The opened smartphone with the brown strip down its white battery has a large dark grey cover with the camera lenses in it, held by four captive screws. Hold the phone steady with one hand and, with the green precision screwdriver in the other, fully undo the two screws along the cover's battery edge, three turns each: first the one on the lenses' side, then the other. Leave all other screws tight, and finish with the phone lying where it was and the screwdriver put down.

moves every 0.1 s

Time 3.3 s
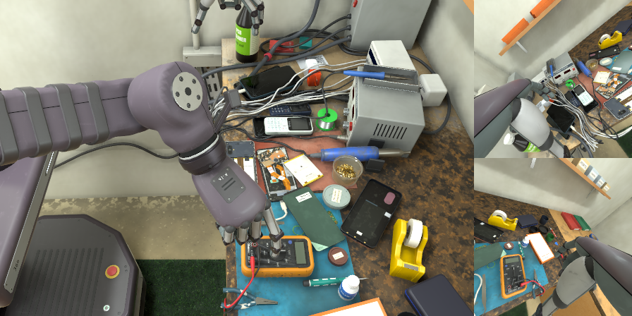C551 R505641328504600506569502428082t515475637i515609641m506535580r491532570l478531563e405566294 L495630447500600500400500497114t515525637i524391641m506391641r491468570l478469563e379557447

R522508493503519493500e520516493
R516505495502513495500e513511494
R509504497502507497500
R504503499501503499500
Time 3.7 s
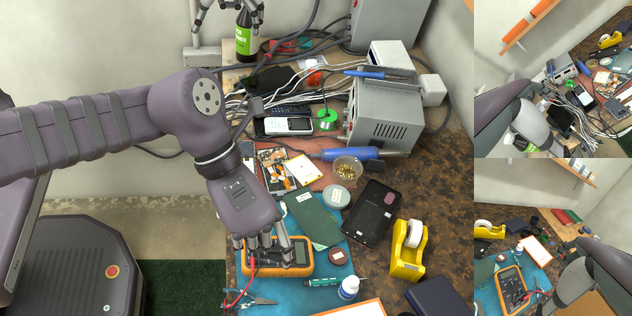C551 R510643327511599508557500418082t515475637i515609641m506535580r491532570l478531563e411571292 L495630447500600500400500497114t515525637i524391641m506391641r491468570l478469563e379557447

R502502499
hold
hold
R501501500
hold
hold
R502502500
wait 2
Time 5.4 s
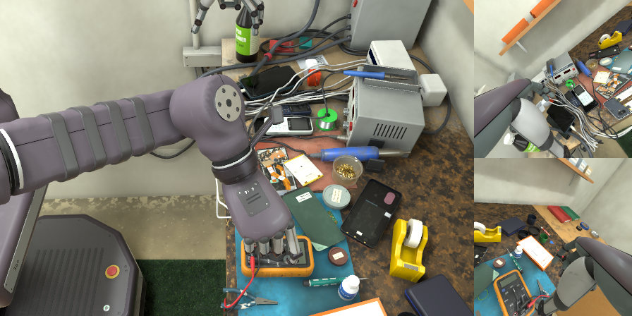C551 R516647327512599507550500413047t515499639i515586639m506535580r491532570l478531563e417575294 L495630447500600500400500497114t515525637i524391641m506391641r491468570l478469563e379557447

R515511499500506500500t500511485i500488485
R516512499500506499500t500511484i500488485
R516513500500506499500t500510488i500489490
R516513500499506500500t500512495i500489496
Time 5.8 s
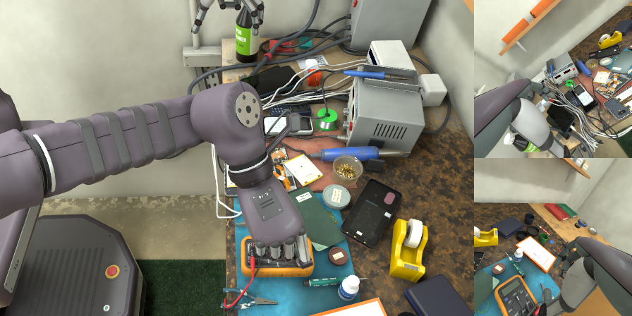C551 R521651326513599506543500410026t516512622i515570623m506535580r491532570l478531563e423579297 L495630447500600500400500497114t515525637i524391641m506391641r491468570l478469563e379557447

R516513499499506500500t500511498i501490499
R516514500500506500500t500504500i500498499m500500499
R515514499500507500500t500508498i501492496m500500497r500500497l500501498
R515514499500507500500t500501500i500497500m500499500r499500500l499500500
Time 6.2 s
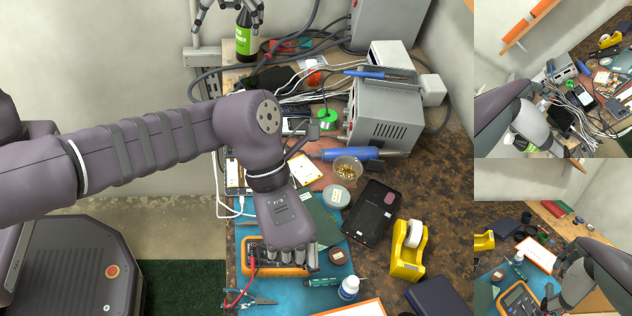C551 R527655326513599505536500407011t515522621i516561620m506535578r491532569l478532562e429585300 L495630447500600500400500497114t515525637i524391641m506391641r491468570l478469563e379557447

R515514500500506500500t500499500m500500501r500500501l500500501
R515515500500506500500t501500501l500500501e513516507
R516515499500506500500t500506499i501493498m500501499r500500499l500500499
R515515499500506499500t500503500i500499500m501500500r500500499l500500499
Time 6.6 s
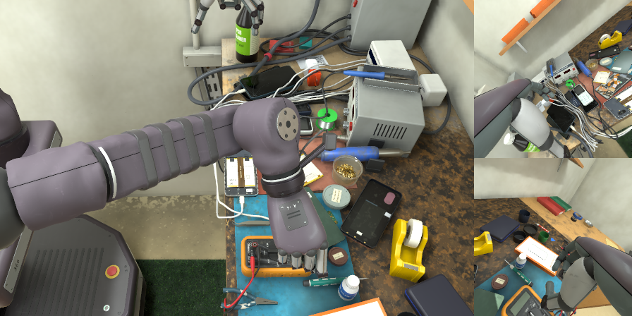C551 R532660326513599504528500404007t516525621i516558622m506535579r491532570l478532562e434591304 L495630447500600500400500497114t515525637i524391641m506391641r491468570l478469563e379557447

R515515500500505499500t500506499i501493498m500500499r500500498l500500499
R514515500500505500500t500498501i499503501m500500501r500500501l500500501
R514515500500505500500
R513514499500505500500
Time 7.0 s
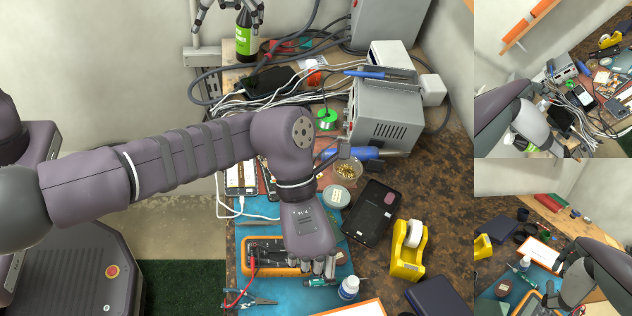C551 R537665326514599503522500403008t516524622i516560622m507535579r491532570l478532563e439597308 L495630447500600500400500497114t515525637i524391641m506391641r491468570l478469563e379557447

R513514499500505500500t500499500
R512513500500505500500
R511513500500505500500
R511512500500504500500
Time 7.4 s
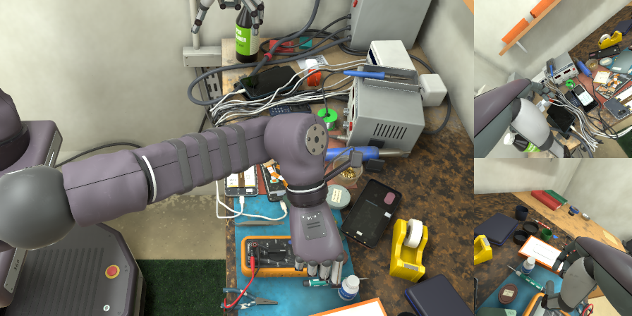C551 R541669325514599502516500401009t516524622i516560622m507535580r491532570l478532563e442603312 L495630447500600500400500497114t515525637i524391641m506391641r491468570l478469563e379557447

R510512499500504500500
R510512500500503500500
R509511500500503500500
R509510500500503500500
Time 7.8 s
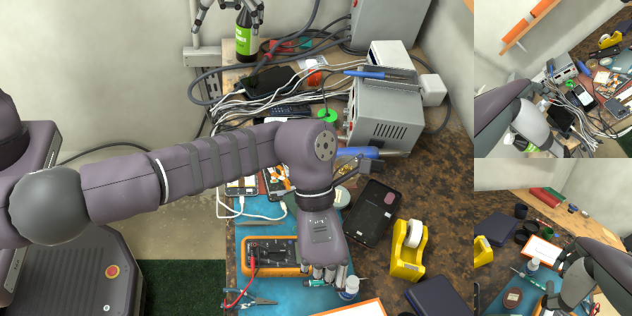C551 R544673325514599502512500401009t516524622i516560622m507535580r491532570l478532563e445608317 L495630447500600500400500497114t515525637i524391641m506391641r491468570l478469563e379557447

R509509499500503500500
R508508500500503499500
R507508500
R505505500500502500500
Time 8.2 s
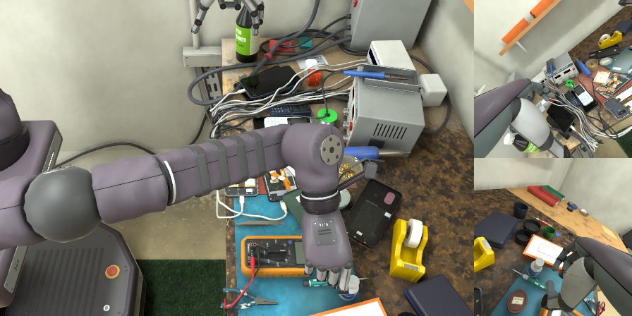C551 R546675325515599501509500400009t516524622i516560622m507535580r491532570l478532563e446613320 L495630447500600500400500497114t515525637i524391641m506391641r491468570l478469563e379557447

hold
R502502500
hold
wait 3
R503502499
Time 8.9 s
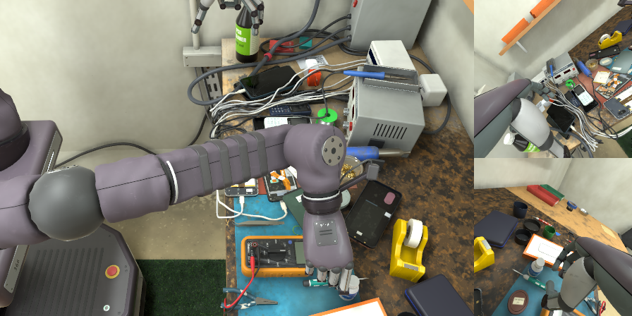C551 R546675325514599501508500400009t516524622i516560622m507535580r491532570l478532563e447614321 L495630447500600500400500497114t515525637i524391641m506391641r491468570l478469563e379557447

hold
hold
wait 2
R501509501
R501517501
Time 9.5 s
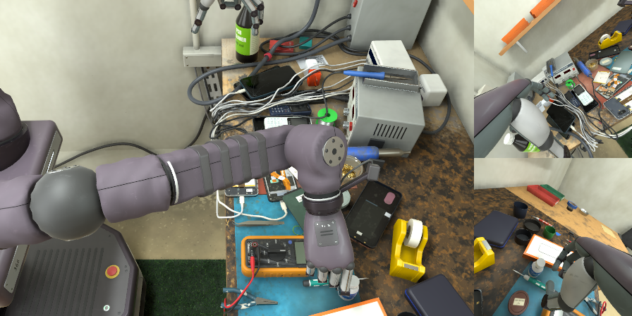C551 R547676325514599501508500400009t516524622i516560622m507535580r491532570l478532563e447615322 L495630447500600500400500497114t515525637i524391641m506391641r491468570l478469563e379557447

R502524501
R502524501
R502522501e501507495
R502519501
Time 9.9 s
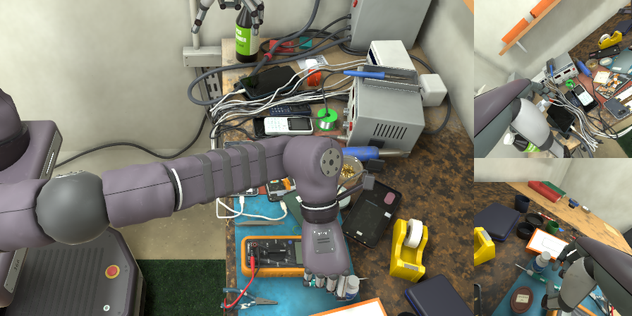C551 R547684326514599501508500400009t516524622i516560622m507535580r491532570l478532563e448618321 L495630447500600500400500497114t515525637i524391641m506391641r491468570l478469563e379557447

R502513500
hold
R501502500
R501502500
hold
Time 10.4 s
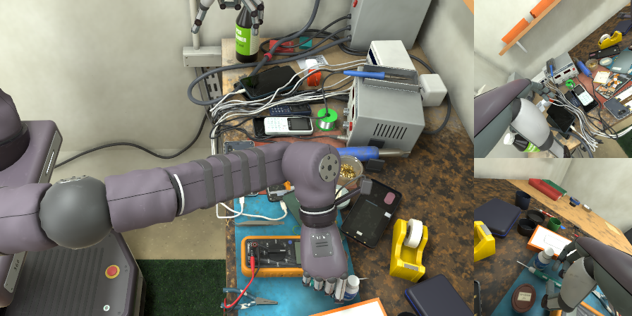C551 R547687326514599501508500400009t516524622i516560622m507535580r491532570l478532563e448620321 L495630447500600500400500497114t515525637i524391641m506391641r491468570l478469563e379557447

hold
R501503500
R501505500500499500500
R501507500
R501507500
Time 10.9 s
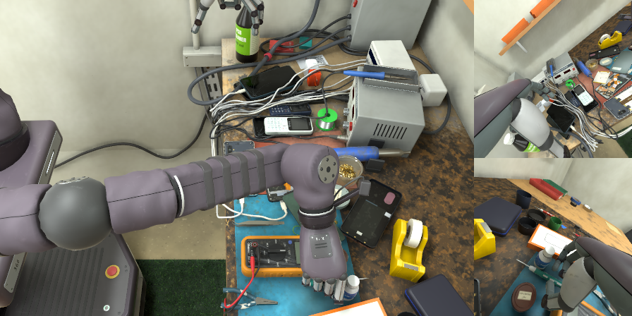C551 R546688326514599501509500400009t516524622i516560622m507535580r491532570l478532563e448620321 L495630447500600500400500497114t515525637i524391641m506391641r491468570l478469563e379557447

R501508500
R501508500
R501508500
R501508500
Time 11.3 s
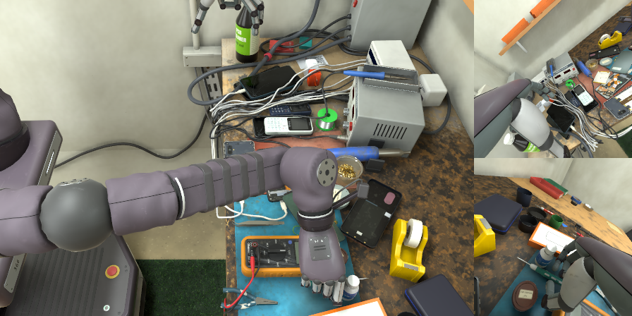C551 R546690326514599501509500400009t516524622i516560622m507535580r491532570l478532563e448620320 L495630447500600500400500497114t515525637i524391641m506391641r491468570l478469563e379557447

R501509500
R502509500
R502509500
R502508500
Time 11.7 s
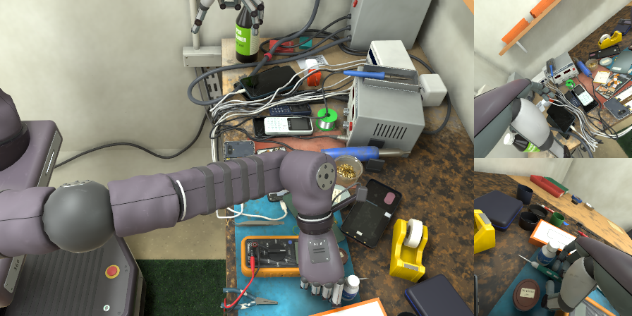C551 R546693326514599501509500400009t516524621i516560622m507535580r491532570l478532563e449622321 L495630447500600500400500497114t515525637i524391641m506391641r491468570l478469563e379557447

R501508500
R501508500
R501501500
Ri500499501
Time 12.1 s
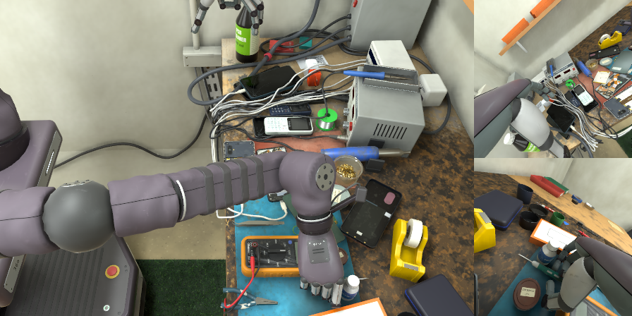C551 R546693326514599501509500400009t516524621i516561622m507535580r491532570l478532563e449622321 L495630447500600500400500497114t515525637i524391641m506391641r491468570l478469563e379557447

Rt500499501
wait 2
R502502500
Rt501503501i501496500
Rt501505500i501495500
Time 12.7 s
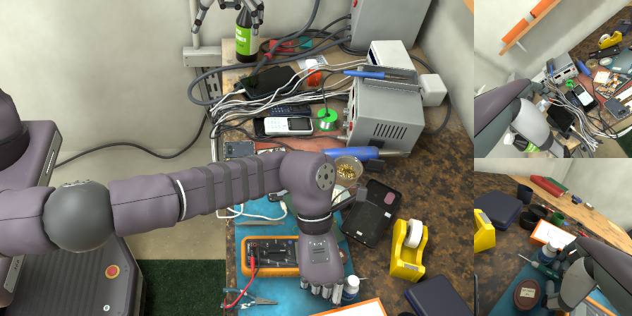C551 R546693326514599501509500400007t516525622i516558623m507535580r491532570l478532563e449622321 L495630447500600500400500497114t515525637i524391641m506391641r491468570l478469563e379557447

R501503500i501495500
Ri500494500
R501503499t500502500i500495500
Ri500495500
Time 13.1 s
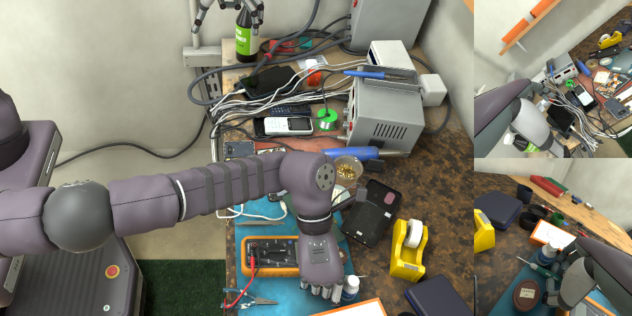C551 R546693326514599501509500400001t517528622i517553624m507535579r491532570l478532563e448622321 L495630447500600500400500497114t515525637i524391641m506391641r491468570l478469563e379557447

Rt499499499i500498498r500500499
Rt500502498i501497497m500500497r500501497l500501497
Ri501496497m500500496r500500496
Rt501504499m500500496r500500496l500500497
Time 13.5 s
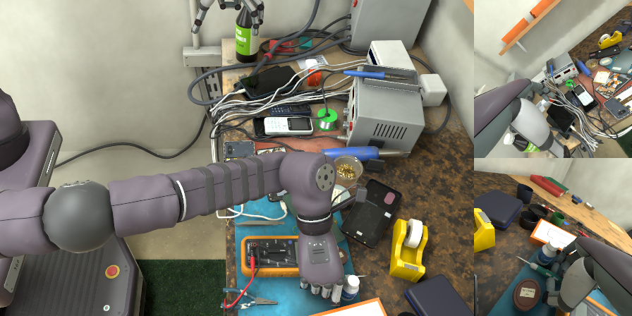C551 R546693326514599501509500400000t517529621i517553622m507535576r491533567l478533560e449622321 L495630447500600500400500497114t515525637i524391641m506391641r491468570l478469563e379557447

Rt500503500i500496499m500500496r500501496l500501497
Rm500500496r500501496
Ri501495499m500500496r500501497l500501497
Rm500500496r500501497l500501497
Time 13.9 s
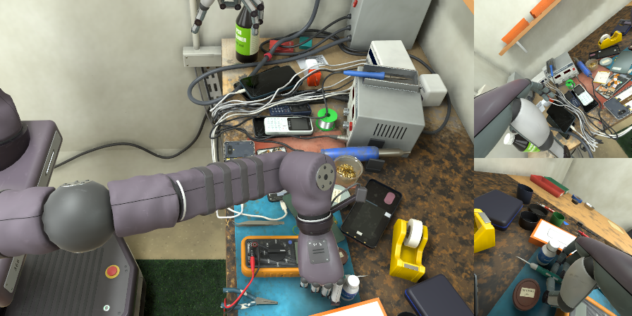C551 R546693326514599501509500400000t517529621i517552623m507535571r491534562l478533557e448622321 L495630447500600500400500497114t515525637i524391641m506391641r491468570l478469563e379557447

Rm500500497r500498499
Rt500503499
Rr500498499
Rr500498499
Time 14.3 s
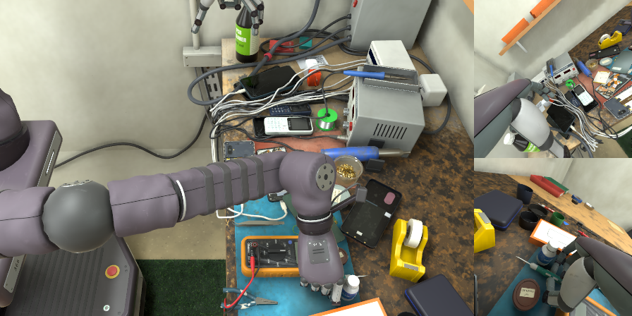C551 R546693326514599501509500400000t517529621i517552623m507535569r491531561l478534555e448622321 L495630447500600500400500497114t515525637i524391641m506391641r491468570l478469563e379557447

hold
hold
hold
hold
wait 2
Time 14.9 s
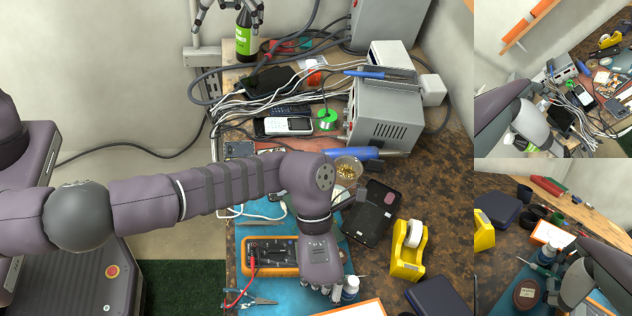C551 R546693326514599501509500400000t517529621i517552623m507535569r491530561l478534555e448622321 L495630447500600500400500497114t515525637i524391641m506391641r491468570l478469563e379557447

hold
Re499493504
Re498488511
Re497485517
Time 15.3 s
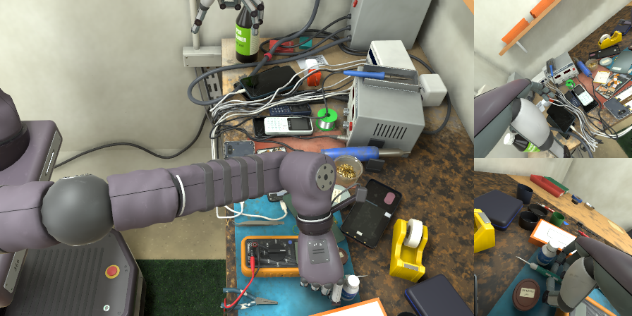C551 R546693326514599501509500400000t517529621i517552623m507535569r491530561l478534555e448620322 L495630447500600500400500497114t515525637i524391641m506391641r491468570l478469563e379557447

Re496485520
Re495487522
Re495489523
Re495492524
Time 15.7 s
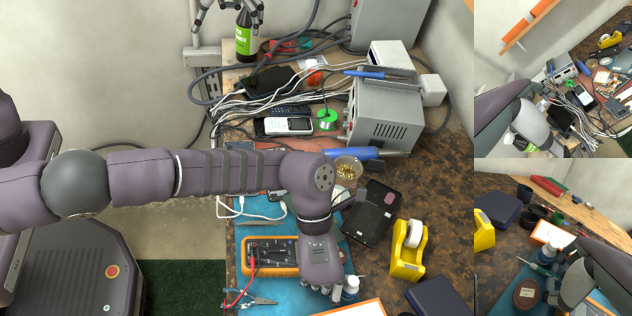C551 R546693326514599502509500400000t517529621i517552623m507535569r491530561l478534555e447617330 L495630447500600500400500497114t515525637i524391641m506391641r491468570l478469563e379557447

Re495494524
Re495497524
Re495499524
Re495502523
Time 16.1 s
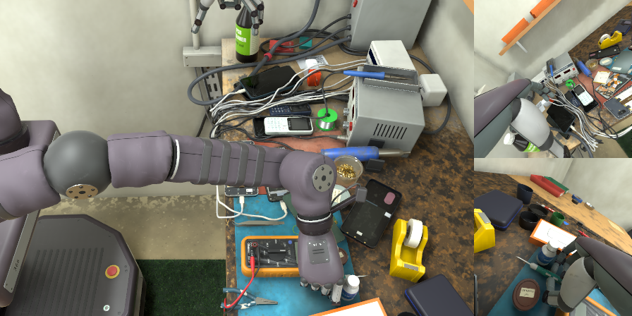C551 R546693326514599502509500400000t517529621i517552623m507535569r491530561l478534555e446616339 L495630447500600500400500497114t515525637i524391641m506391641r491468570l478469563e379557447

Re496504523
Re496506522
Re496508521
Re496510519
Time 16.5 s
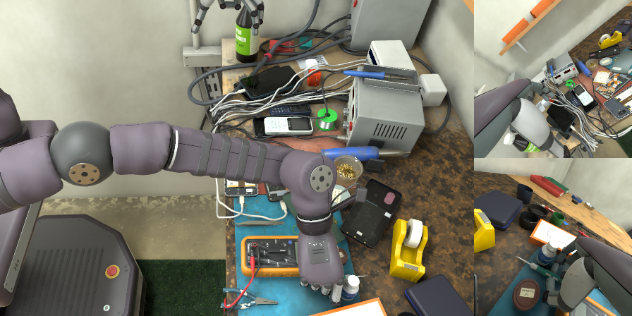C551 R546693326514599502509500400000t517529621i517552623m507535569r491530561l478534555e444619346 L495630447500600500400500497114t515525637i524391641m506391641r491468570l478469563e379557447

Re496511518
Re497512516
Re497513515
Re497513513
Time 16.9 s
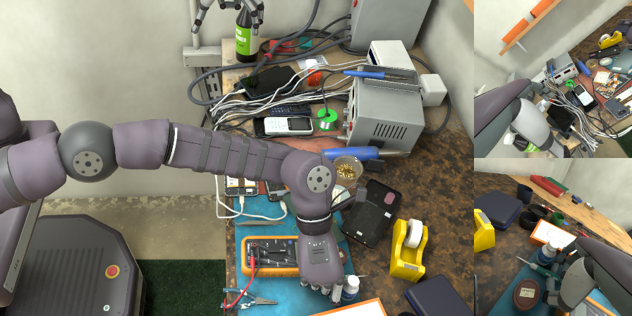C551 R546693326514599501509500400000t517529621i517552623m507535569r491530561l478534555e444624352 L495630447500600500400500497114t515525637i524391641m506391641r491468570l478469563e379557447

Re497515512
Re498516510
Re498517509
Re499514506
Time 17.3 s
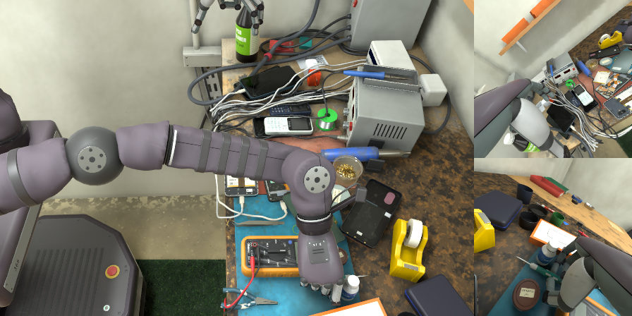C551 R546693326514599501509500400000t517529621i517552623m507535569r491530561l478534555e443631355 L495630447500600500400500497114t515525637i524391641m506391641r491468570l478469563e379557447

Re499514505
Re500514505
Re500515503
Re500513501 Lt500497501i500503500m500504500
